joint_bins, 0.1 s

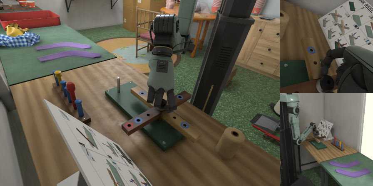R joints -84 -3 125 10 -87 -18, 77 437 88, 4 -1 -100, -23 97 -2, 11, tips 6 34 129, 39 77 131, 8 53 84, -14 50 75. Torso joints 667. Base. Camera 24 869 448, 23 -77 -59, -94 -32 5

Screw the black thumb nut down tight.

128 128 128 128 128 128 0 130 131 126 126 124 126 128 128 128 128 128 128 128 128 128 128
